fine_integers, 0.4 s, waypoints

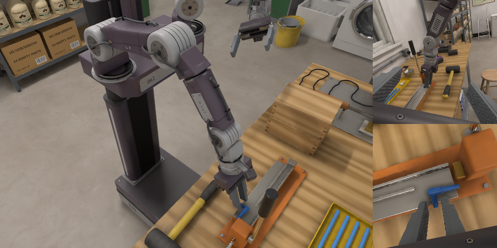R 597 -188 66, 31 2 -95, -7 -100 -5, 23. L 358 170 330, 38 -91 -17, -86 -28 -43, 110. Camera 745 -610 830, -46 53 -72, 76 66 0
59712,-18796,6619,-30659,1125,-4937,2338,35791,16966,33027,14488,-15263,16579,11000

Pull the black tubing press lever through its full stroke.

59463,-21333,13513,-30287,-726,-4971,4236,35791,17043,33010,14485,-15281,16588,11000
